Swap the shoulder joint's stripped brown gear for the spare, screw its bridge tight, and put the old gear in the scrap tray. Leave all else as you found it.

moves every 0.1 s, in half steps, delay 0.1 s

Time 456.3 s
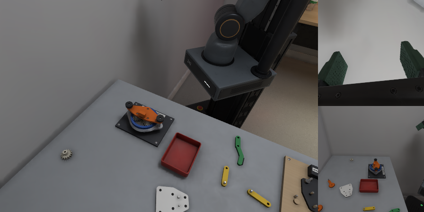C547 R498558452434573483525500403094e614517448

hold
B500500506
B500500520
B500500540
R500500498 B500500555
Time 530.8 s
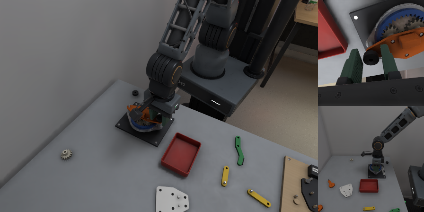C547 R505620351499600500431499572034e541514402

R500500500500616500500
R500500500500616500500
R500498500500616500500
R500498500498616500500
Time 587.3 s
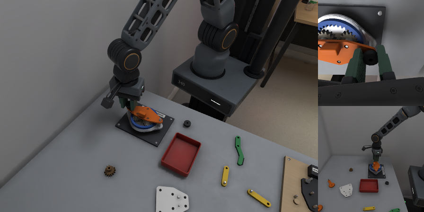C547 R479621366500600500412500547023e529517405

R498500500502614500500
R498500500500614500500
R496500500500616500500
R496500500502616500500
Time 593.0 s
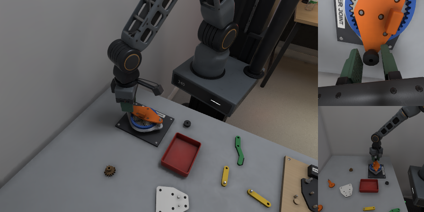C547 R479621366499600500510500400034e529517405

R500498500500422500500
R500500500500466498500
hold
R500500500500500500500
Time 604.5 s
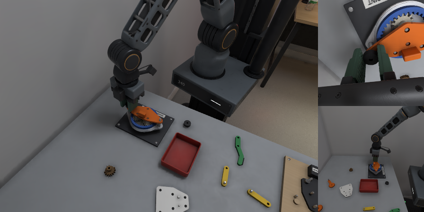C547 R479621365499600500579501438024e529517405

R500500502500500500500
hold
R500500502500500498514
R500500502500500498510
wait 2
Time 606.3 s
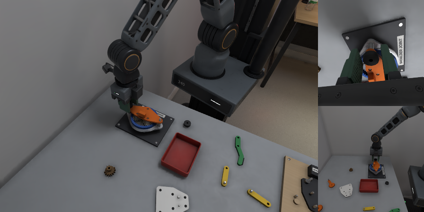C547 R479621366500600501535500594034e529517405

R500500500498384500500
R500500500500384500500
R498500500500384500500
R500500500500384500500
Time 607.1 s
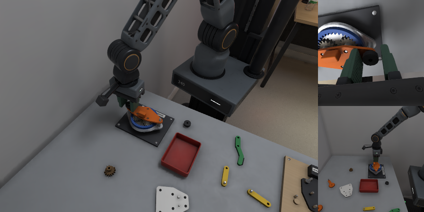C547 R479621366499600500407499536034e529517405

R500500500500384500500
R500500500500384500500
R500500500500384500500
R500500500500386500500
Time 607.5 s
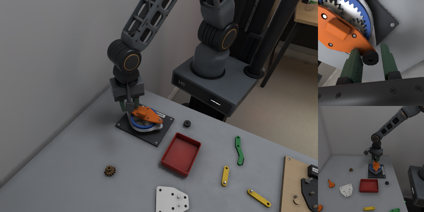C547 R479621366499600500416499446034e529517405

R500500500500384500500
R500500500500384500500
R500498500500384500500
R500498500500384500500
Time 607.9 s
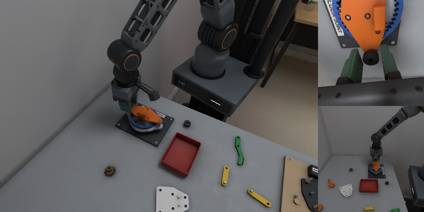C547 R479621366499600500483500401034e529517405

R500500500500392500500
R500500500500430500500
R500500500500472500500
hold
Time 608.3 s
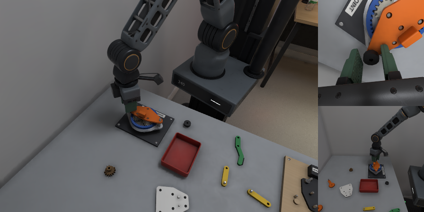C547 R479621365499600500544501410034e529517405

hold
R500500500500502500481
hold
hold
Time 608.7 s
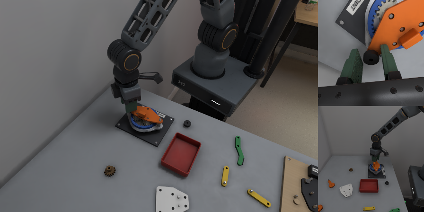C547 R479621365499600500544501410034e529517405

hold
hold
hold
hold
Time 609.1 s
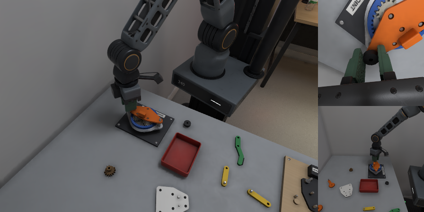C547 R479621365499600500544501410024e529517405

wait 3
R500500502500506500500
R500500502500542500500
R500500502500582500500
R500500502500604500500
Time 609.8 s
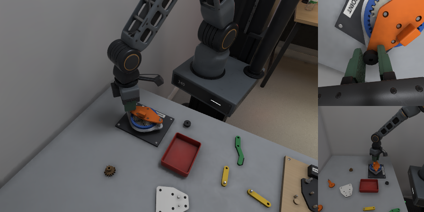C547 R479621365499600500516500401024e529517405

R500500500500608500500
R500500500500610500500
R500500500500610500500
R500500500500608500500
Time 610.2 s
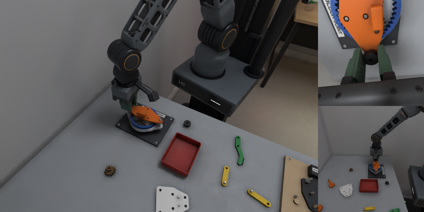C547 R479621366499600500442500419024e529517405

R500500500500608500500
R500500500500608500500
R500500500500604500500
R498500500500580500500
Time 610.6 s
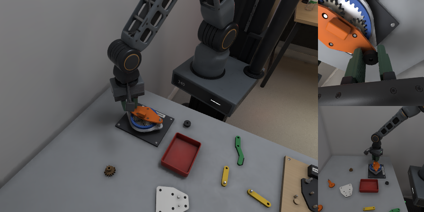C547 R479621366499600500402499481024e529517405

R498500500500556500500
R498500500500542500500
R498500500500538500500
R498500500500538500500
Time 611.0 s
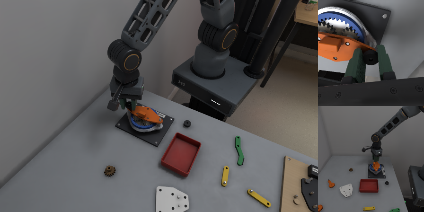C547 R479621366499600500401499516024e529517405

R498500500500540500500
R498500500500540500500
R498500500500538500500
R498500500500538500500
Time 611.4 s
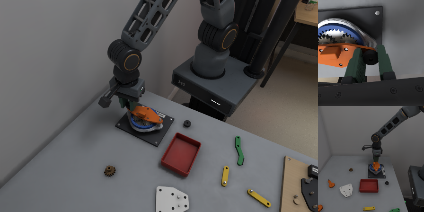C547 R479621366499600500408499540024e529517405

R498500500500538500500
R498500500500538500500
R498500500500538500500
R498500500500540500500
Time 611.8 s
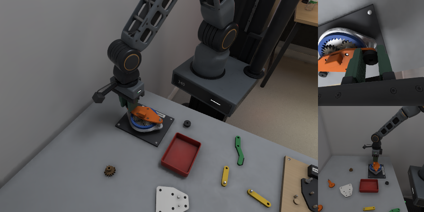C547 R479621365500600500425500566023e529517405

R498500500500538500500
R498500500500530500500
R498500502500520500500
R498500502500516500500
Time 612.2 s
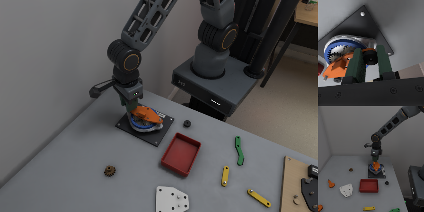C547 R479621365500600500440500580023e529517405

R500500500500498500490
hold
hold
hold
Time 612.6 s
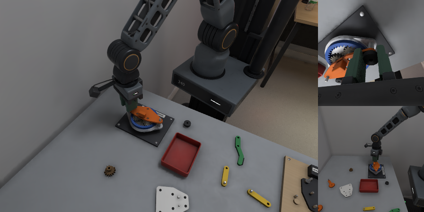C547 R479621365500600500440500580023e529517405

hold
R500500500500498500515
hold
hold
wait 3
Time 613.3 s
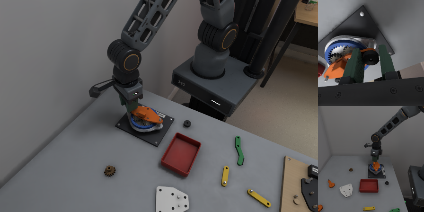C547 R479621365500600500439500579037e529517405

R500494500500498500500
R500474500500494500500
R506456498500486500500
R522460498500476500500
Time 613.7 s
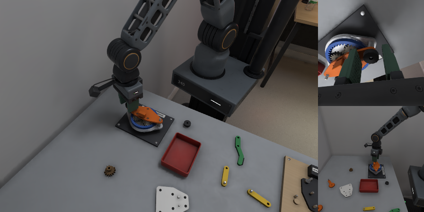C547 R479619365500600500438500578038e530516406

R536478495500468500500
R549492494500462500500
R555498492500462500500
R559500494500462500500
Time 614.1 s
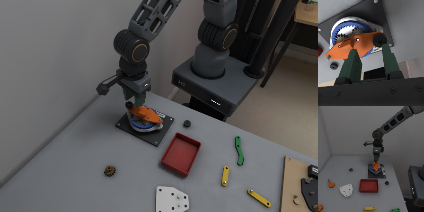C547 R486613365499600500422500563038e536513409

R557500492500462500500
R557498492500462500500
R557498492500462498500
R559500494500462498500
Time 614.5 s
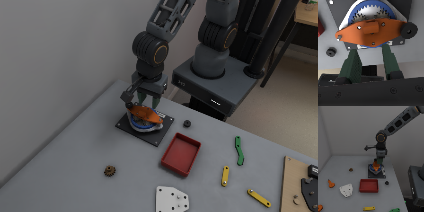C547 R499613363499600500407499536038e543510411

R557500494500462500500
R557498492500464500500
R557500492500464500500
R557500492500462498500
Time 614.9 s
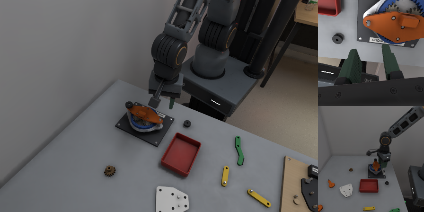C547 R510613362499600500401499513038e547509413

R555502494500462498500
R551504494500462500500
R546510495500462500500
R540518495500462500500
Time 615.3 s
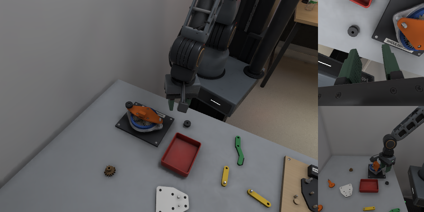C547 R522614360499600500402499482038e552508415

R534524497500462498500
R526530496500462498500
R520536498500464500500
R514544499500464500500
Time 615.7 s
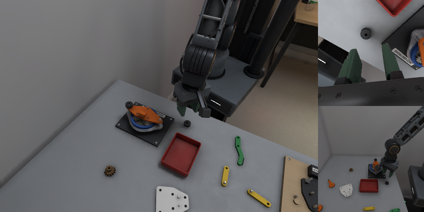C547 R529620359499600500410500456038e552509411

R510546501500464500500
R504542500500468500500
R500534500500476500500
R500518500
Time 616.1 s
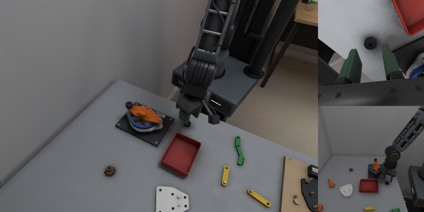C547 R530628359499600501422500438038e550511405

R500506500500496500500
hold
hold
R500502500
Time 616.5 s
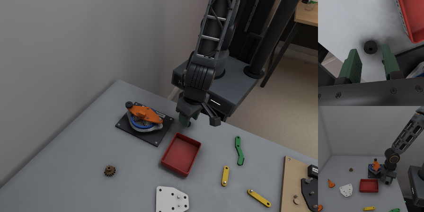C547 R530630359499600501426500433038e549512403

R500514500500492500500
R500528502500484500500
R500534502500486500500
R500528502500492500500
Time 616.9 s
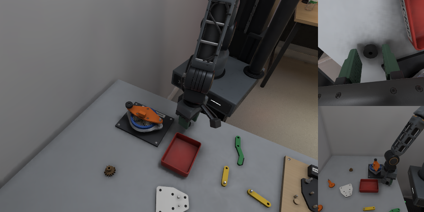C547 R530635359499600501431500427038e547514399

R502516500
R500506500
hold
hold
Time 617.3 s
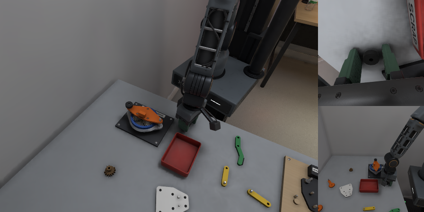C547 R530637359499600501432500427038e547515397

R500500500500500500481
hold
hold
hold
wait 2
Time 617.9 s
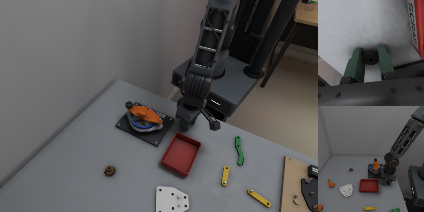C547 R530637359499600501432500427025e547515397

R500494500500498500500
R500472498500492500500
R498448498500486500500
R494434498500476500490
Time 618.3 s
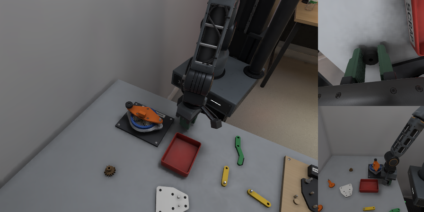C547 R530632359499600501436500423025e548512402

R488432495500466498500
R479438492500462498500
R471446490500462500500
R463456489500462500500
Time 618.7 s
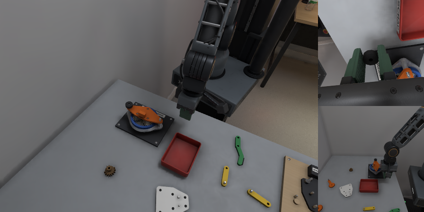C547 R526619358499600500458500409025e551509411

R455464487500464500500
R445474484500464500500
R437482481500462500500
R431492479500462500500
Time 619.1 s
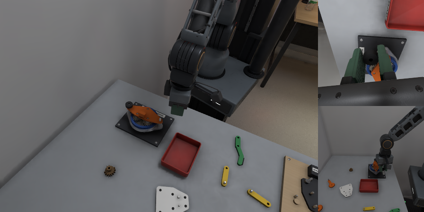C547 R516612355500600500484500401025e548510410

R431500479500464500500
R451512484500472500500
R477522492500480502500
R494526498500490502500
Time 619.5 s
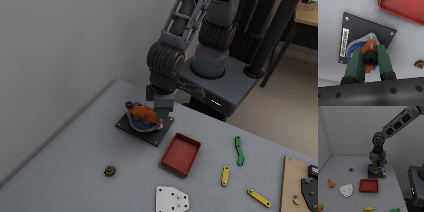C547 R506614351500600501503501400025e543512406

R500522500
R500512500
hold
hold
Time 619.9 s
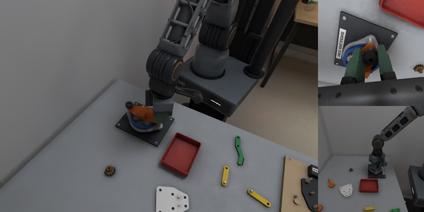C547 R505617351499600501506501400025e542513403

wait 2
R500502502
hold
R498504500
R498506500
R500508500
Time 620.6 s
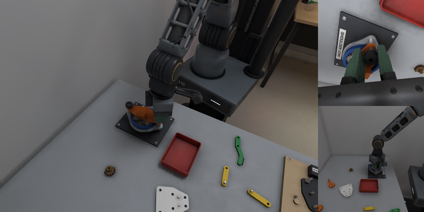C547 R505618351499600501506501400025e541514403

R500510500
R500510500
R500510500
R500508500
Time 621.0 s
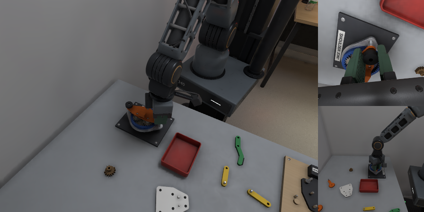C547 R505620351499600501506501400025e541514402

R500500500
hold
hold
hold
hold
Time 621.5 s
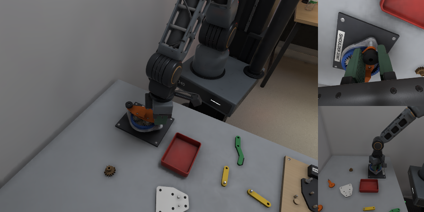C547 R505620351499600500506500400025e540514402

hold
R500500500500506500500
R500500500500542500500
R502500500500584500500
R502500500500606500500
R502500500500610500500
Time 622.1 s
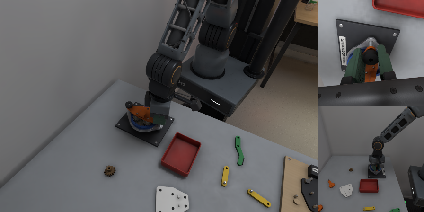C547 R505620351499600500467500406025e541514402

R502500500500610500500
R502500500500610502500
R502500500500610502500
R502500500500610502500
